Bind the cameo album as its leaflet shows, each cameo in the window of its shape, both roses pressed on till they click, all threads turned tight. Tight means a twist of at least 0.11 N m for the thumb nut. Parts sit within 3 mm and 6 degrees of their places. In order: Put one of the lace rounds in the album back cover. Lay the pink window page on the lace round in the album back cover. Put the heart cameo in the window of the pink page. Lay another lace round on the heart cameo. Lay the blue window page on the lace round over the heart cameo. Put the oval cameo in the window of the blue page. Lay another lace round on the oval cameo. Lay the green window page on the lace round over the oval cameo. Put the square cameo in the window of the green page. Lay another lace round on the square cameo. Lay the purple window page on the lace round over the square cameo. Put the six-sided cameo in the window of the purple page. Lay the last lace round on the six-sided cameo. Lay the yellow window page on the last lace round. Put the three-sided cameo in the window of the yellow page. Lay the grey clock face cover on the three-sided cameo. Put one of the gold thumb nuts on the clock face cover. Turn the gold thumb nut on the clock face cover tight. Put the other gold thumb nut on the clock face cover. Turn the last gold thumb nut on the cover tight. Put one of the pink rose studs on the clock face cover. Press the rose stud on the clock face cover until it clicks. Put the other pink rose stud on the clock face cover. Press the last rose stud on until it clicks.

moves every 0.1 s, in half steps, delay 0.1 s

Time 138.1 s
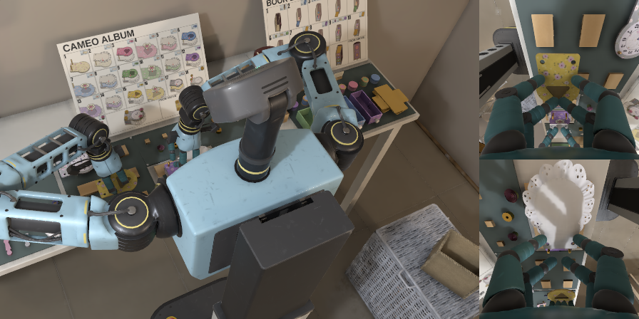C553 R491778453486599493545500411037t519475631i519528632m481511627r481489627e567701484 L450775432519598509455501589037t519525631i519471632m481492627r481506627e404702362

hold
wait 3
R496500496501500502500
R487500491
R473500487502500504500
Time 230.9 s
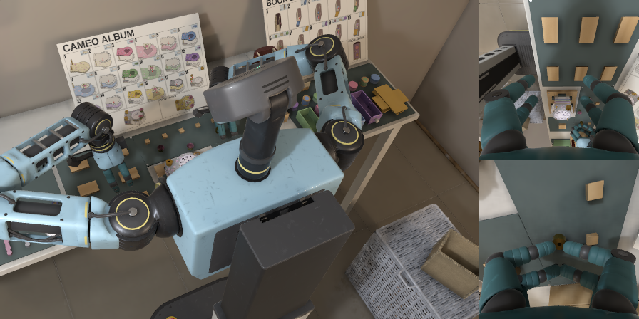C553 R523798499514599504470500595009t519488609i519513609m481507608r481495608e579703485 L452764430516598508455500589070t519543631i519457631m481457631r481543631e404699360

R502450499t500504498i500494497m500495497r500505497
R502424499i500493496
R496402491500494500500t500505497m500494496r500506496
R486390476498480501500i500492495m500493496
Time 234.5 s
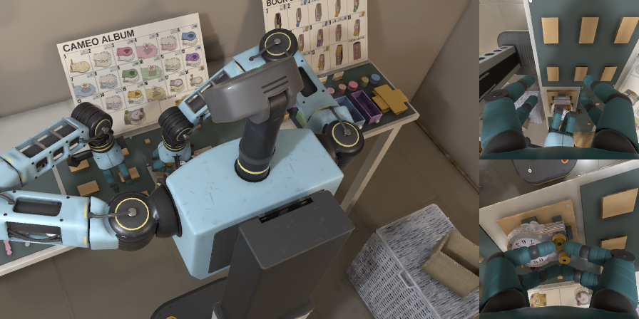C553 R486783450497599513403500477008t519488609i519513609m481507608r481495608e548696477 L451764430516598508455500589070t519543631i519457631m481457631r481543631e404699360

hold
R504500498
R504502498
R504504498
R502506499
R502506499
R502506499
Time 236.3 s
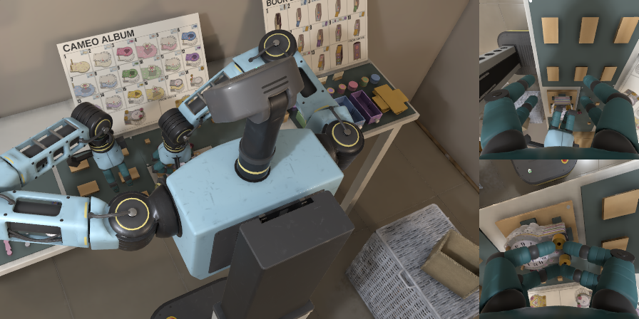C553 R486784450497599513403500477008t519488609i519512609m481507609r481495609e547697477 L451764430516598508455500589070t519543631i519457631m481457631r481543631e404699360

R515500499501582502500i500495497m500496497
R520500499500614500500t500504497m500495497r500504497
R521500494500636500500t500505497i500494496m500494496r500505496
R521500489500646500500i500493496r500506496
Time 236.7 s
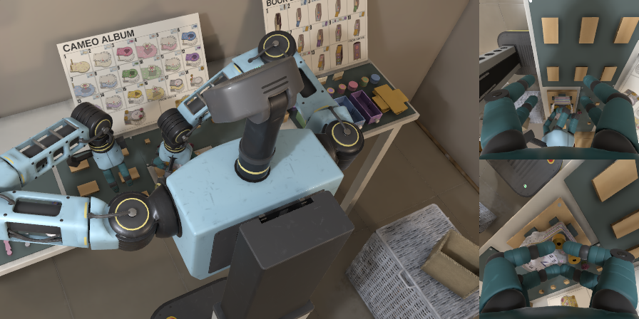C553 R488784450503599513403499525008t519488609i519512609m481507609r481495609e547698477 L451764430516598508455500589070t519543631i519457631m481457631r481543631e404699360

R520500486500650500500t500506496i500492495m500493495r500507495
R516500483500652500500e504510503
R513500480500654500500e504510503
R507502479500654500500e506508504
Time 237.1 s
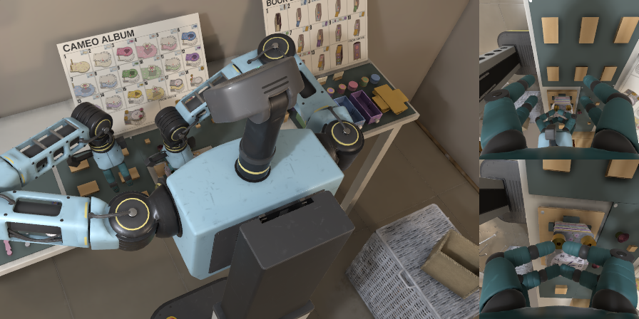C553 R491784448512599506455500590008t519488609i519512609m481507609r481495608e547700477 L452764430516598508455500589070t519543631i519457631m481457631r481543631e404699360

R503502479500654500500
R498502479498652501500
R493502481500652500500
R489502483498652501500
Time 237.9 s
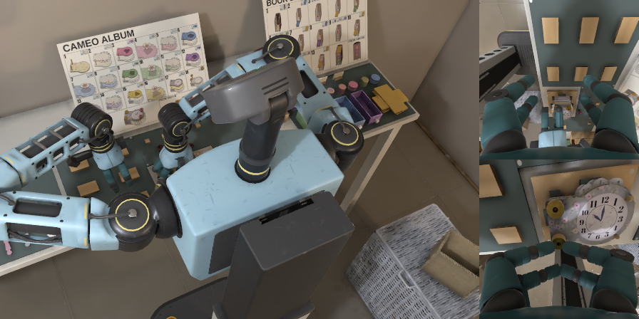C553 R489785441503599488596500528008t519488609i519512609m481507609r481496608e550702479 L451764430516598508455500589070t519543631i519457631m481457631r481543631e404700360

R480502505498652501500
R480502510498652501500
R483502515498654501500
R487502518499654503500
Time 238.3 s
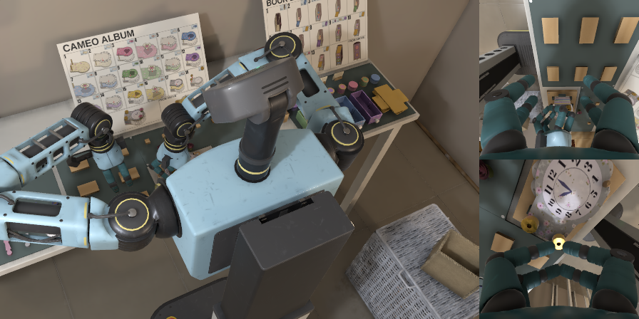C553 R485785441492599489583500444008t519488609i519512609m481507609r481496608e552700479 L451764430516598508455500589070t519543631i519457631m481457631r481543631e404699360

R492502520499654503500e496486497
R495502522499652503500e494488496
R500504522499650503500e491492496
R504504522499646503500e491496496
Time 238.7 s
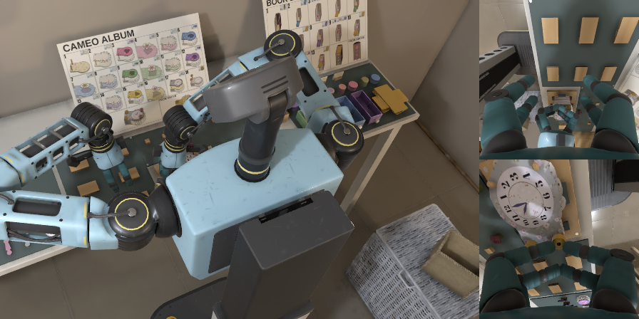C553 R482785445486599499510500400008t519488609i519512609m481507609r481496608e551698479 L451764430516598508455500589070t519543631i519457631m481457631r481543631e404699360

R509504518501628502500
R509504513500602500500
R508504507500566500500
hold
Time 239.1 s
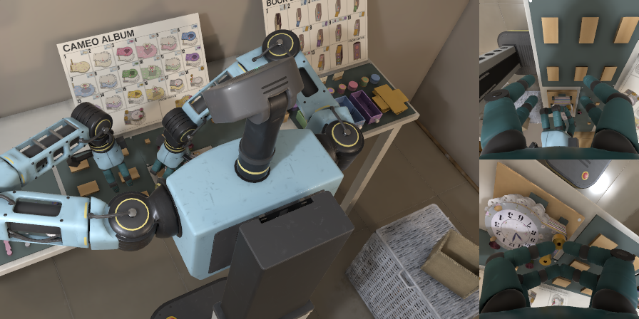C553 R483785448488599508443500418008t519488609i519512609m481507609r481496608e550697478 L451764430516598508455500589070t519543631i519457631m481457631r481543631e404700360

hold
hold
hold
R502502499501498502500t500505496i500493496m500494495r500506495
R501500497501492502500t500502498i500497498m500497498r500502498
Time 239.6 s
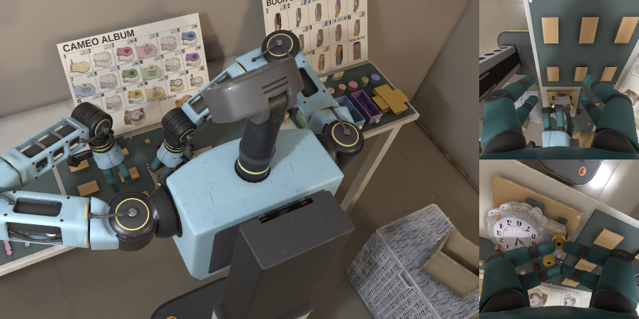C553 R484785448489599509436500423008t519488609i519512609m481507609r481495608e549698478 L451764430516598508455500589070t519543631i519457631m481457631r481543631e404700360

R500500496501470502500t500499500i500501500m500501500r500499500
R498500492503442501500t500497500i500503500m500503500r500497500
R497500486502406499500t500495500i500506500m500505500r500496500
R496500479500378500500t500497500i500504500m500508500r500490500e503498501
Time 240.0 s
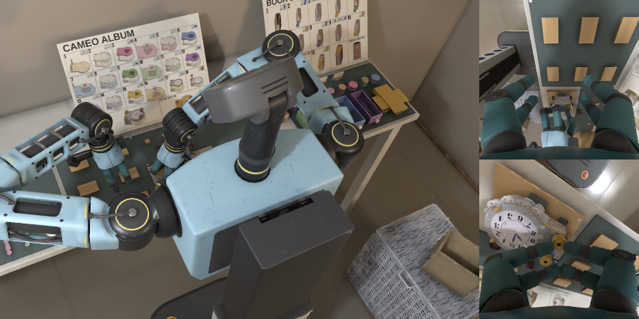C553 R483785448487599507452500412011t519486609i519513609m481509609r481493609e550698479 L451764430516598508455500589070t519543631i519457631m481457631r481543631e404700360

R500500478500358500500
R504500476501350502500
R509500478501346502500
R513498480500346500500m500501500
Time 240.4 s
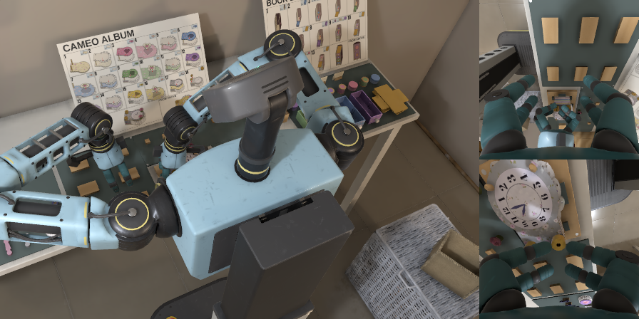C553 R483785444486599496529501404017t519484609i519517609m481516609r481484609e551698479 L451764430516598508455500589070t519543631i519457631m481457631r481543631e404699360

R518498482500344500500
R521500485500344500500
R524500490500344500500
R524500495500346500500
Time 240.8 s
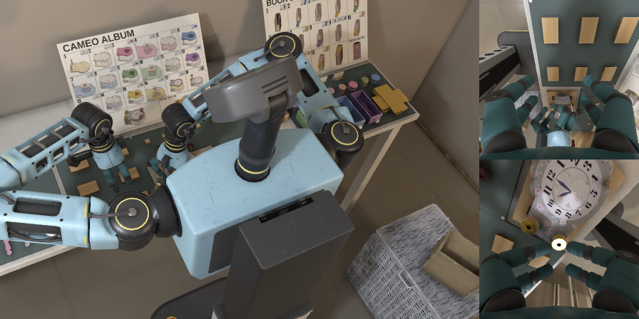C553 R485785441494599488593500462017t519484609i519517609m481516609r481484609e552700479 L451764430516598508455500589070t519543631i519457631m481457631r481543631e404699360

R527500500500346500500
R525500505500344500500e486500494
R523500511500344500500
R521500514500344500500
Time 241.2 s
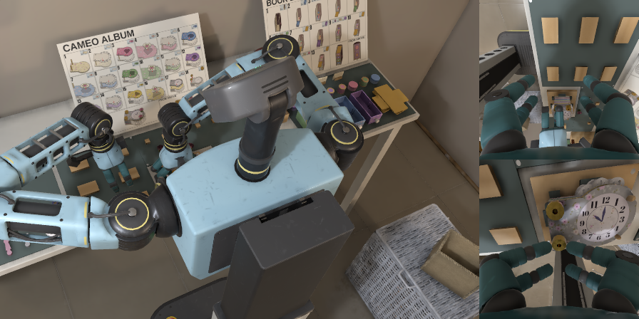C553 R490785441506599488588500548017t519484609i519517609m481516609r481484609e550702479 L451764430516598508455500589070t519543631i519457631m481457631r481543631e404699360

R516498519500346500500
R512498521500346500500
R507498523502346499500
R502500521502344499500
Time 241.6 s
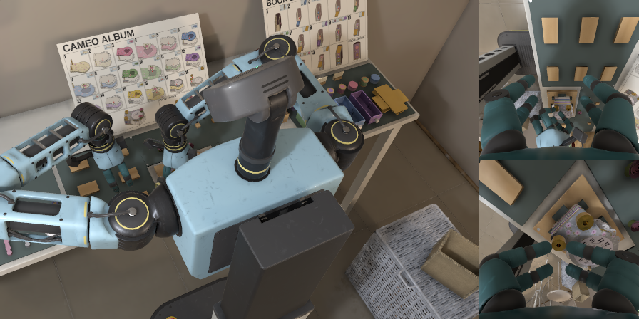C553 R492785445513599497518500598017t519484609i519517609m481516609r481484609e548701478 L451764430516598508455500589070t519543631i519457631m481457631r481543631e404699360

R495500522502344499500
R490500521500346500500e493484495
R487498518500346500500
R485498514500346500500
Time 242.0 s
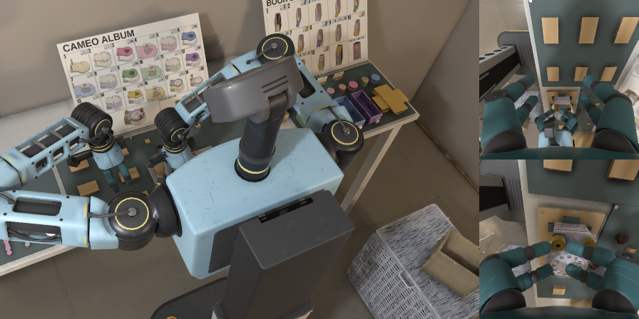C553 R491785449510599509435500576017t519484609i519517609m481516609r481484609e547700477 L451764430516598508455500589070t519543631i519457631m481457631r481543631e404699360

R482498509502348499500
R480500505502354499500
R482500500502374499500
R488498499500402500500
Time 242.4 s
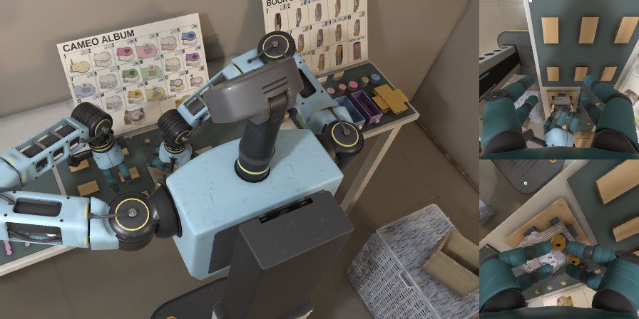C553 R487785450500599514400500500017t519484609i519517609m481516609r481484609e547698477 L451764430516598508455500589070t519543631i519457631m481457631r481543631e404700360

R495498498501440502500
R499500498
R501500497500490500500
hold
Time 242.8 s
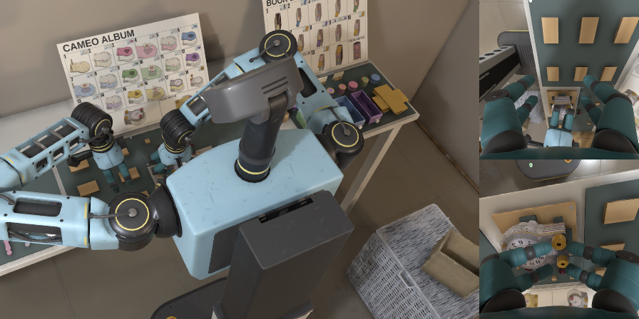C553 R486785450495599514406499466017t519484609i519517609m481516609r481484609e548697478 L451764430516598508455500589070t519543631i519457631m481457631r481543631e404700360

hold
hold
R503500501500504500500t500505500i500495500m500495500r500505500
R504500500500506500500
R504498500500510500500t500505500m500495500r500505500
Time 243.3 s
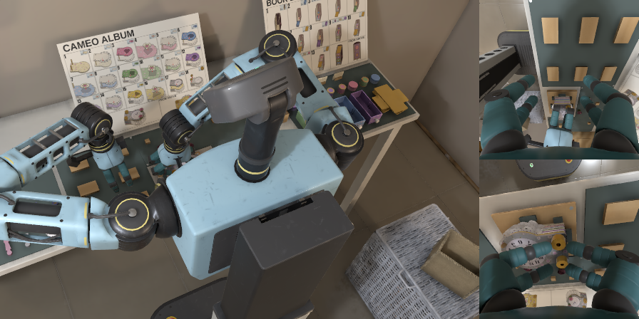C553 R486785450495599513406500466015t519485609i519516609m481516609r481485609e548697477 L451764430516598508455500589070t519543631i519457631m481457631r481543631e404700360

R504498500500514500500t500500499i500499500m500500499r500500499
R506500499500532500500t500502498i500497497m500497497r500503497
R511502499501558502500t500503498i500495497m500495497r500504497
R517500498501592502500t500504498i500495497r500505497
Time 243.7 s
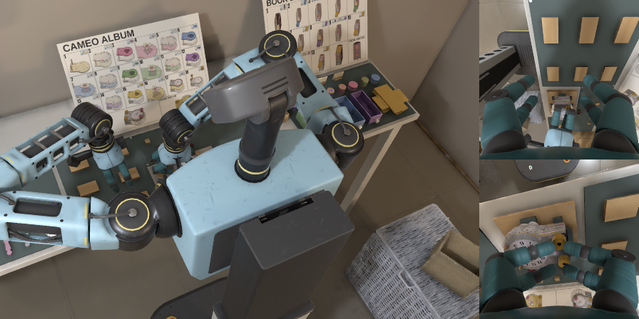C553 R486785450496599514403500474009t519488608i519513608m481512608r481488608e548697477 L451764430516598508455500589070t519543631i519457631m481457631r481543631e404700360

R521500498500620500500i500494497m500496498e495506498
R523500493500640500500t500505498r500503499e492510497
R521500489500650500500i500493496m500498499e495508498
R519500484500654500500t500506497i500492495m500497498r500503499
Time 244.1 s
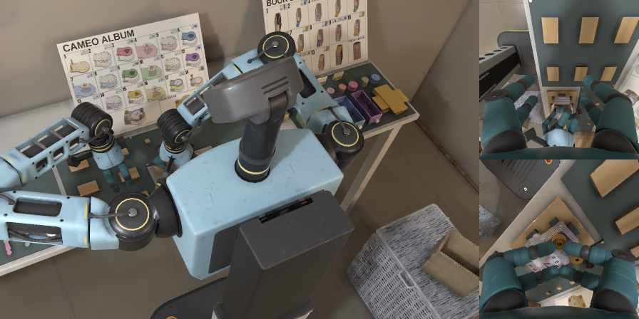C553 R489785450505599513406500534008t519488608i519513608m481507606r481493605e547698477 L451764430516598508455500589070t519543631i519457631m481457631r481543631e404700360

R515502481500654500500i500491494m500496498r500503498
R512502479500654500500
R507502479500654500500t500507496i500490494m500496498r500504498
R502502477500654500500
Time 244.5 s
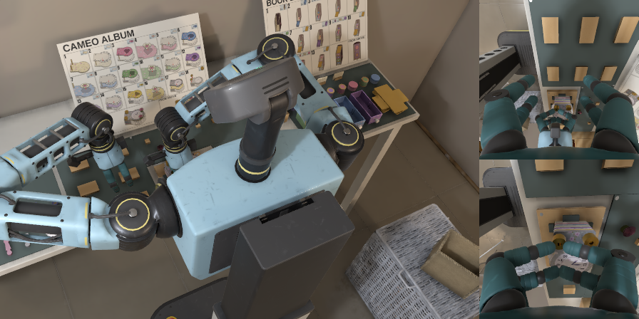C553 R492785447513599505466500594008t519488609i519513609m481506606r481494605e547700477 L452764430516598508455500589070t519543631i519457631m481457631r481543631e404700360

R496502479500654500500
R491502482500654500500e509504504
R488502484500654500500
R483502488500656500500
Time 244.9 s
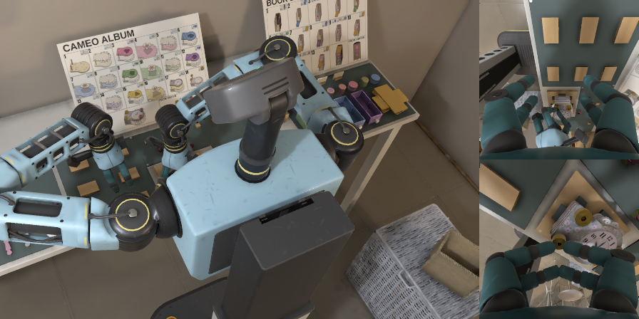C553 R491785443511599493551500586008t519488609i519512609m481506606r481494606e549702478 L452764430516598508455500589070t519543631i519457631m481457631r481543631e404700360

R480502492498656501500
R479502497498656501500
R479502502498654501500t500506496i500491494m500497498r500503498
R479502508498654501500e508486503
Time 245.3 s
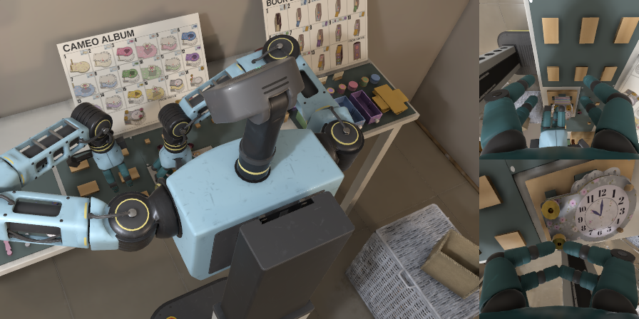C553 R488785440502599487599500515008t519488609i519512609m481506606r481494606e551702479 L451764429516598508455500589070t519543631i519457631m481457631r481543631e404699360

R481502512498654501500
R484502517498654501500
R487502520498654501500
R491502522500654500500
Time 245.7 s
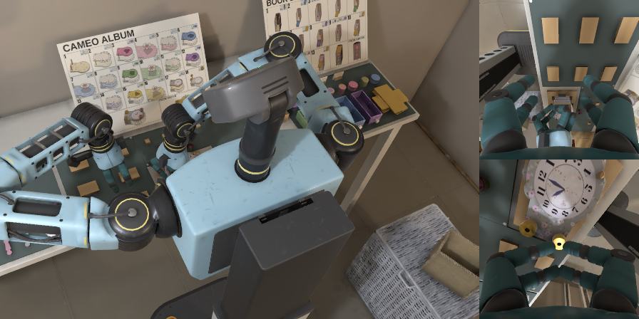C553 R484785442491599490574500433008t519488609i519512609m481506606r481494606e551699479 L451764430516598508455500589070t519543631i519457631m481457631r481543631e404699360

R496502524500654500500
R503502523501652502500
R506502521501646502500e491492496
R509502518501624502500
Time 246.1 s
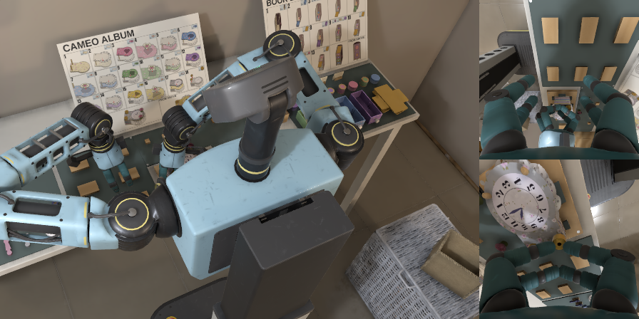C553 R482785446487599501496500400008t519488609i519512609m481506606r481494606e551698479 L451764430516598508455500589070t519543631i519457631m481457631r481543631e404699360

R509502513501596502500
R506502508501560502500
hold
hold
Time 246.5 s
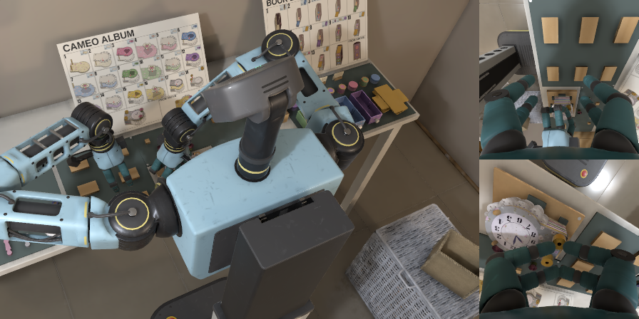C553 R483785448489599508439500421008t519488609i519512609m481506606r481494606e549697478 L452764430516598508455500589070t519543631i519457631m481457631r481543631e404699360

hold
hold
R502500499500496500500t500505497i500493495m500498498r500502498
R502500499500490500500t500502499i500498498m500499499r500501499
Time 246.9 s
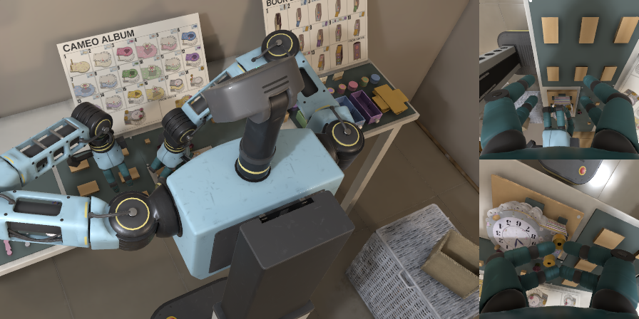C553 R484785449489599509435500424008t519488609i519512609m481506606r481494606e549698478 L452764430516598508455500589070t519543631i519457631m481457631r481543631e404699360

R500500496500470500500t500499500i500501500m500501500r500499500
R498500492501444502500t500496500i500503500m500503500r500497500
R496498487501408502500t500495500i500505500m500505500r500495500
R497498481501378502500t500497500m500504500r500496500e505498502
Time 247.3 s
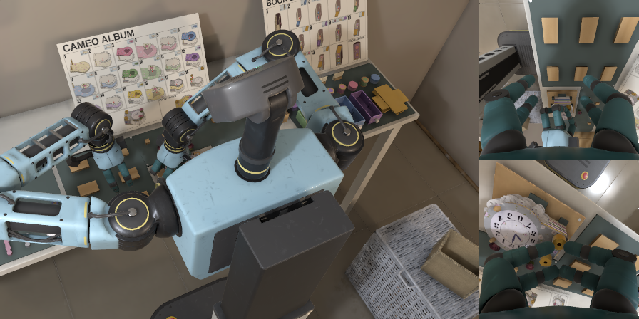C553 R483785448488599506452500412012t519486609i519514609m481508606r481492606e550698478 L451764430516598508455500589070t519543631i519457631m481457631r481543631e404699360

R500498478500358500500i500502500m500506501r500494501
R504500476500350500500m500505502r500495502
R508500476500346500500m500504502r500496502
R513500478501346502500m500503502r500497502
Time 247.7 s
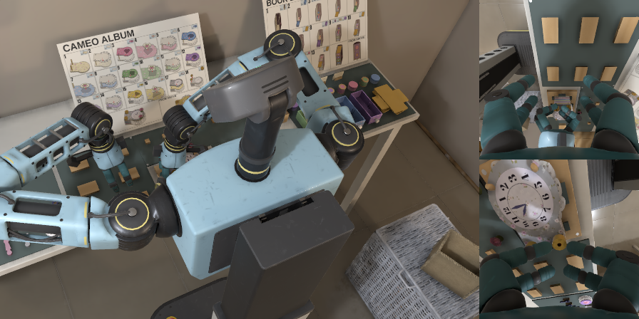C553 R483785444487599496529500404017t519484609i519517609m481514608r481486607e551698479 L451764430516598508455500589070t519543631i519457631m481457631r481543631e404699360

R518500482501344502500
R521498485501344502500
R524498490500344500500
R526500494500346500500
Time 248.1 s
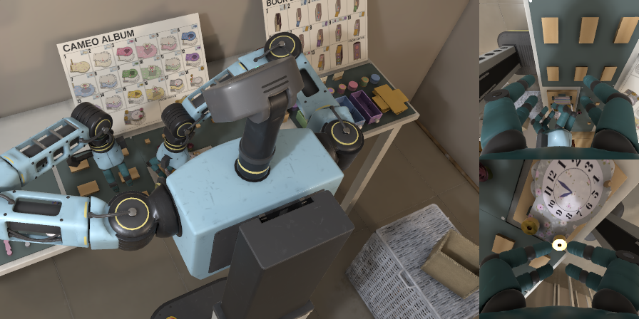C553 R485785441494599488593501462017t519484609i519517609m481516609r481484609e551700479 L451764430516598508455500589070t519543631i519457631m481457631r481543631e404699360

R527500500500346500500
R525500505500346500500e486502494
R523500511500344500500
R521500514500344500500
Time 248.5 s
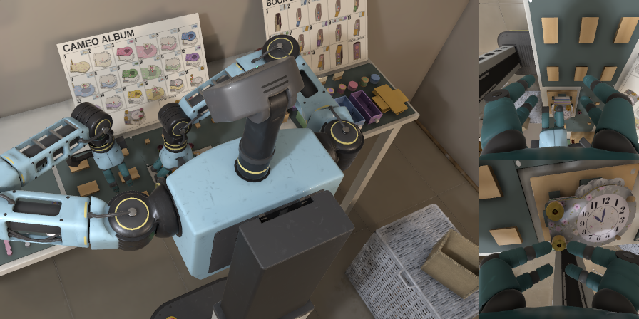C553 R490785441506599488588500547017t519484609i519517609m481516609r481484609e550702479 L451764430516598508455500589070t519543631i519457631m481457631r481543631e404699360

R516498519500344500500
R512498521500346500500
R507498523500346500500
R502500521502346499500
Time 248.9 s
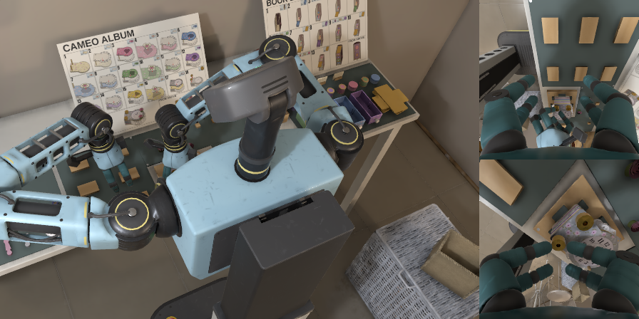C553 R492785445513599497518500598017t519484609i519517609m481516609r481484609e548702478 L451764430516598508455500589070t519543631i519457631m481457631r481543631e404699360

R495500522502344499500e487484493
R490500521502344499500
R487498518500346500500
R485498514500346500500
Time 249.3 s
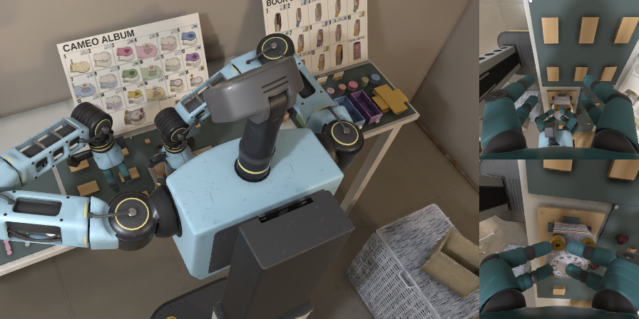C553 R491785449510599509435500576017t519484609i519517609m481516609r481484609e547700477 L451764430516598508455500589070t519543631i519457631m481457631r481543631e404699360

R482498509500348500500
R480500505500354500500
R484500499500374500500
R487500497501402502500
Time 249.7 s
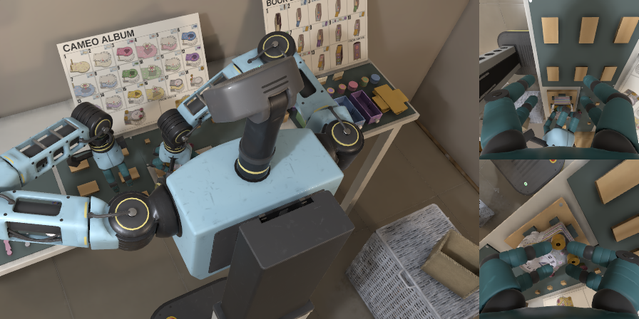C553 R487785450500599514400500500017t519484609i519517609m481516609r481484609e547698477 L451764430516598508455500589070t519543631i519457631m481457631r481543631e404699360

R493498499501440502500
hold
R502498499500490500500
hold
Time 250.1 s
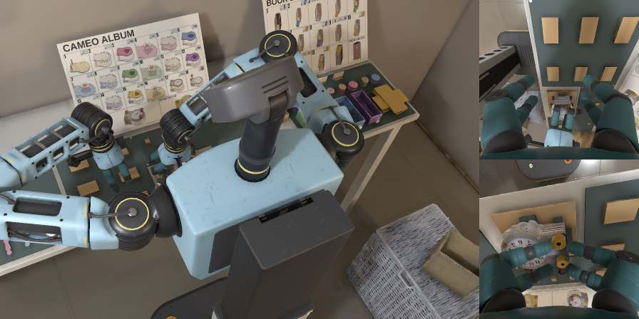C553 R486785450495599513406499466017t519484609i519517609m481516609r481484609e548698478 L451764430516598508455500589070t519543631i519457631m481457631r481543631e404699360

hold
R502500499
R502500499500502500500t500505500i500495500m500495500r500505500
R504500498500506500500
R504500500500508500500t500505500i500495500m500495500r500505500
R504500500500510500500t500500501i500499500m500499500r500501500
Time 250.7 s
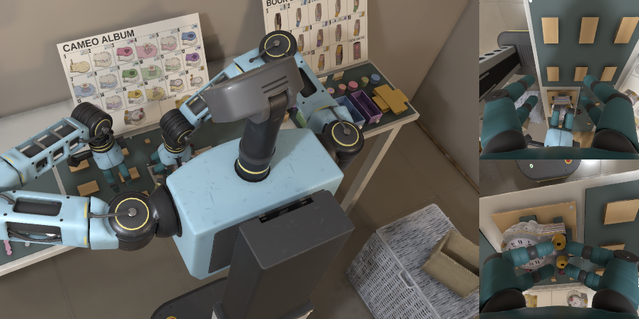C553 R486785450495599513406500467011t519487609i519514609m481513609r481487609e548698478 L451764430516598508455500589070t519543631i519457631m481457631r481543631e404699360

R504500500500522500500t500503499i500496498m500496498r500503498
R509500500502544499500t500504498i500494497m500495497r500505497
R513500500500576500500t500504497i500494496m500495496
R519502497500608500500t500505497i500493496m500496497r500504498e491502496
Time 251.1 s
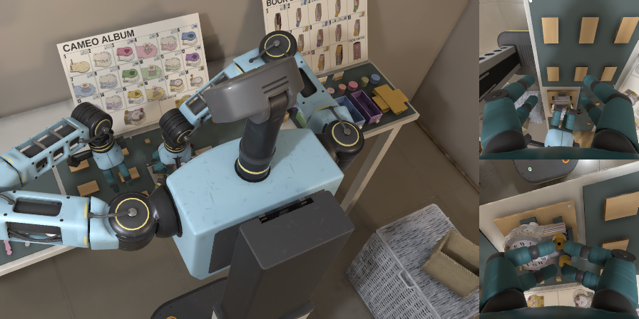C553 R486785450497599513402500478009t519488609i519513609m481509608r481490607e548698478 L451764430516598508455500589070t519543631i519457631m481457631r481543631e404699360

R521502494501632502500i500492495m500497498r500503498e495506498
R522500491502646499500t500506496i500491495m500497498r500503498e495508498
R521500488502652499500i500491494m500497498r500503498e495512498
R518502482500654500500
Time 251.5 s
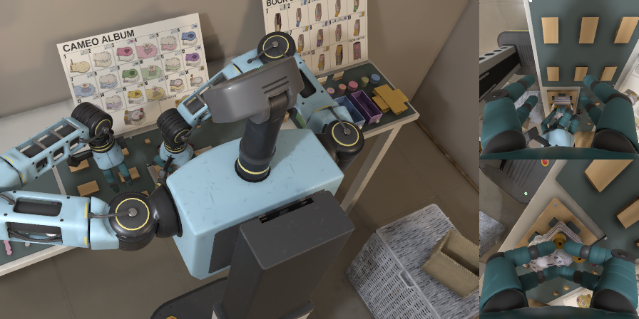C553 R489785450506599512410500544008t519488609i519513609m481506606r481493606e547699477 L452764430516598508455500589070t519543631i519457631m481457631r481543631e404699360

R514502479500654500500t500507496i500490494m500496498r500504498
R509502478500654500500
R505502478500654500500
R498502479500654500500
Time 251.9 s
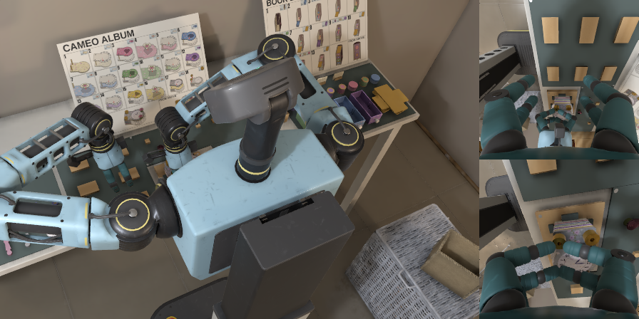C553 R492785446513599503476500597008t519488609i519513609m481506606r481494606e547701477 L452764430516598508455500589070t519543631i519457631m481457631r481543631e404700360

R494502479500656500500i500491494m500497498r500503498
R489502483499656498500e509506504
R484502486499656498500t500506496m500498498r500502498e512498505
R482502491500654500500
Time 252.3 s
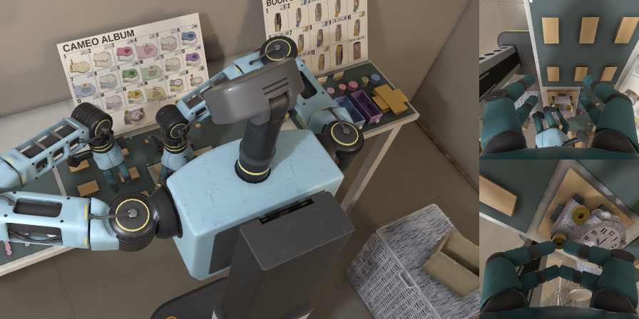C553 R491785442511599492560500580008t519488609i519513609m481506606r481494606e549702478 L452764429516598508455500589070t519543631i519457631m481457631r481543631e404700360

R479502495500654500500
R479502499500654500500
R479502506498656501500
R480502510498656501500
